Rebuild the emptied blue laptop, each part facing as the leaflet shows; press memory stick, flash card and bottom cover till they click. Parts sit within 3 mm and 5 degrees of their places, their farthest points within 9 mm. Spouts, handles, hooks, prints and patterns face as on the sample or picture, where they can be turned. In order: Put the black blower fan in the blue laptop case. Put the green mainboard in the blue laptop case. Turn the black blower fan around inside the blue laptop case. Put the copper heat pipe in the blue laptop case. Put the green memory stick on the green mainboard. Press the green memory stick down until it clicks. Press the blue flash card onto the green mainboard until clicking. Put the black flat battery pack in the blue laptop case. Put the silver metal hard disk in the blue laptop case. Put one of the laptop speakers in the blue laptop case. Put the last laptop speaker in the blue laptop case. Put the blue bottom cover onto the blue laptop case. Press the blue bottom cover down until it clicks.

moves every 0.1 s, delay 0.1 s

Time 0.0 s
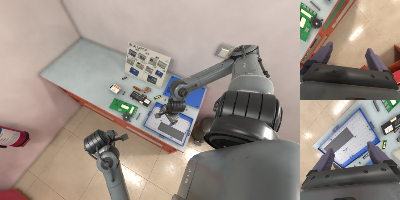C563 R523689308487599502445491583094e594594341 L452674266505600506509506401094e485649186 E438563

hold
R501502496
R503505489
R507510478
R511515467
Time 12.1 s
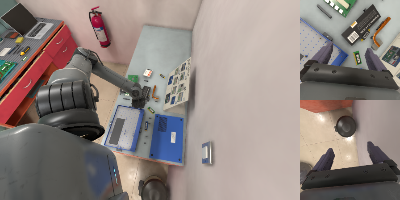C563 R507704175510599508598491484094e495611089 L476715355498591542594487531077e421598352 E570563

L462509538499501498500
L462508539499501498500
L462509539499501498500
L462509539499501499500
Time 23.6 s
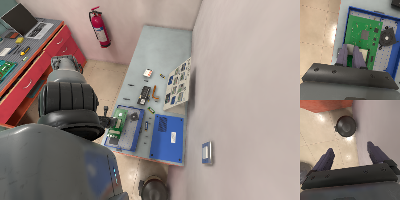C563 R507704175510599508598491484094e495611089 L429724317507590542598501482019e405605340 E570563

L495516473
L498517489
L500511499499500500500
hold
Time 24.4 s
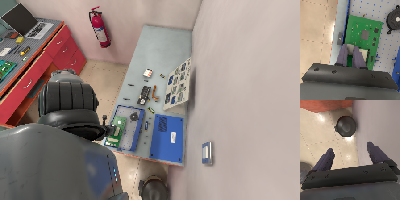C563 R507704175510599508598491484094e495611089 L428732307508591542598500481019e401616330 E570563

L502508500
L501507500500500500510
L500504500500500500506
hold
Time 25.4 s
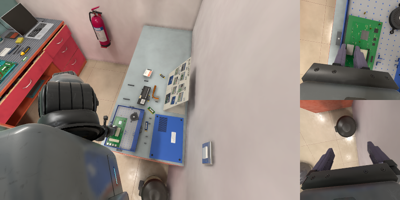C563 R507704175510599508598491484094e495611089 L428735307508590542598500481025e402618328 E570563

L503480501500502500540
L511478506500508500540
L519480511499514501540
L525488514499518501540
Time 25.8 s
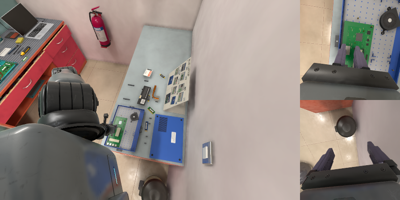C563 R507704174510599508598491484094e495611089 L431727309511591541596500473025e402614332 E570563

L526496515499519501540
L526500514499519501540
L526500514499519501540
L526500514498519501500
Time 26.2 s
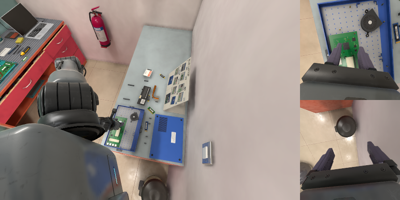C563 R507704175510599508598491484094e495611089 L443725315520591535585501447054e407607341 E570563

L526500514498519501500
L526500515499519501500
L525500514499519501500
L525500513498519501500
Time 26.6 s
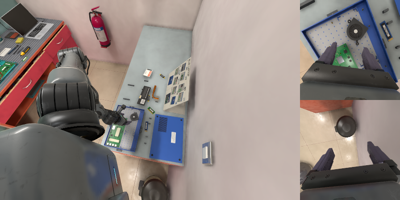C563 R507704175510599508598491484094e495611089 L454725321528592526566501425072e412601347 E570563

L525500514498519502500
L525500514498518501500
L524502513498518501500
L516509509499513501500
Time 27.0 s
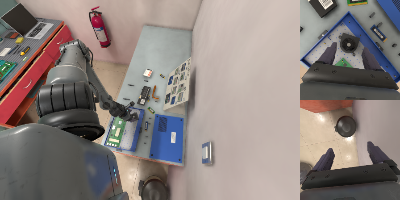C563 R507704175510599508598491484094e495611089 L465725328532594515542500409072e417596352 E570563

L510514505500507500500
L504511500
hold
hold
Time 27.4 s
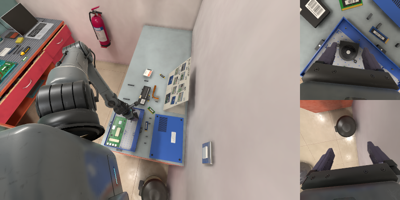C563 R507704174510599508598491484094e495611089 L469730329533594512533500405072e419598351 E570563

L499500500
hold
hold
L500507500499500501500
L499514500
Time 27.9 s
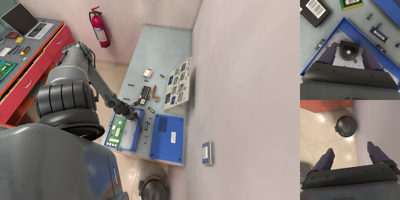C563 R507704175510599508598491484094e495611089 L469730330533594511533500406072e419599351 E570563

L500515499
L500512499
L500506500
hold
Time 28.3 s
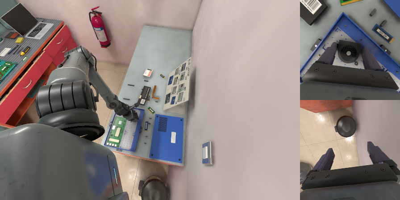C563 R507704174510599508598491484094e495611089 L469735329532594511533499406072e419603349 E570563

hold
L500500500500500500479
hold
hold
hold
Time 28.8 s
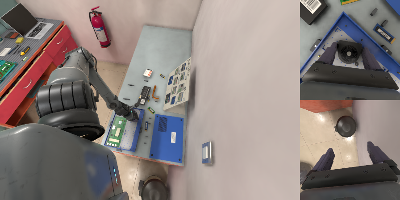C563 R507704175510599508598491484094e495611089 L468736329532594511533500406068e419604349 E570563

hold
hold
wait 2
L500490500500499500500
L499481501500498500500
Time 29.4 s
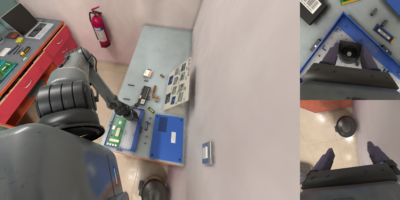C563 R507704174510599508598491484094e495611089 L469734329532594511533499406060e419602350 E570563

L497477503500492500500
L495479503500486500500
L494488504500483500500
L495496505500481500500
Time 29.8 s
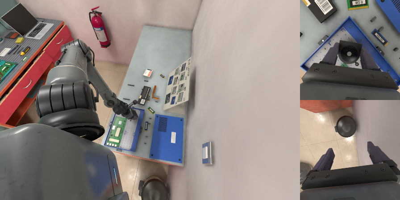C563 R507704175510599508598491484094e495611089 L467726330530594516547500412060e418596352 E570563

L494500504500481500500
L493500503500481500500
L493500504500481500500
L494500504500481501500
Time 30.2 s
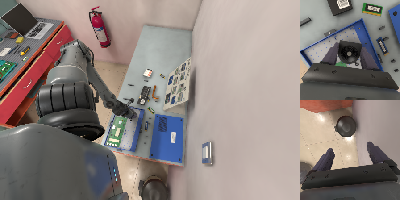C563 R507704174510599508598491484094e495611089 L464726332524594523570499429060e418597352 E570563

L494500504501482501500
L493500504501482500500
L492500504500481500500
L493500504500481500500
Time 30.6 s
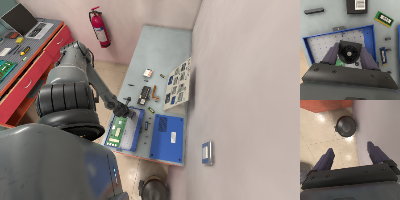C563 R507704174510599508598491484094e495611089 L461726334516594530587500452060e417598351 E570563

L493500503500481500500
L493500503500481500500
L493500503500481501500
L493500503500481501500
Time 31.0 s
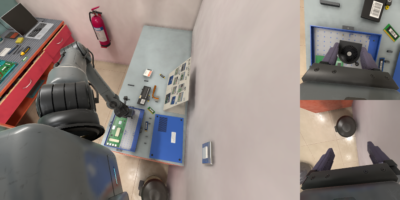C563 R507704175510599508598491484094e495611089 L458726336507594533598500479060e417598351 E570563

L493500503500481500500
L493500503500482500500
L492500503500482500500
L492500503500481500500
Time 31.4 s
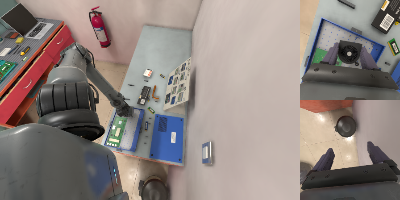C563 R507704175510599508598491484094e495611089 L454726337496594534599500511060e416600350 E570563

L492500503500481500500
L493500503500481500500
L493500502500481501500
L493500502500481501500
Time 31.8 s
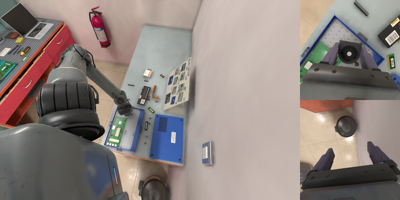C563 R507704175510599508598491484094e495611089 L451726338488594532593500536060e416601349 E570563

L493500502500481500500
L493500502500481500500e501504499
L493500502500481500500
L494500502500481500500
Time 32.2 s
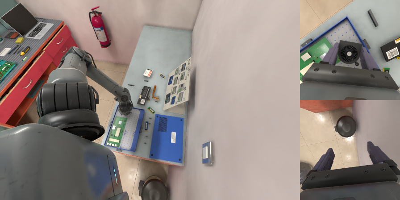C563 R507703175510599508598491484094e495611089 L448726339478594526577500564060e416604348 E570563

L493500501500481500500
L494500501500481500500
L494500502500481501500
L494500502500481501500
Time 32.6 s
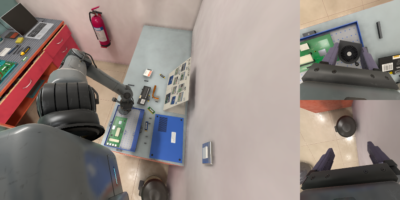C563 R507703175510599508598491484094e495610088 L445726340471594518555501583060e415605347 E570563

L494500501500481500500
L493501501500481500500
L493505502500482500500
L495510502500483500500
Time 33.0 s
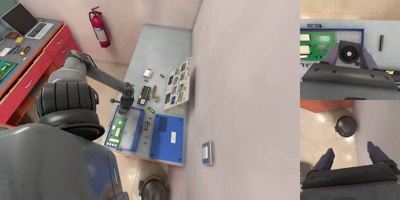C563 R507703175510599508598491484094e495610088 L443726340467594511532501595060e415606346 E570563

L496515500500489500500
L499517500
L500511500501499500500
hold
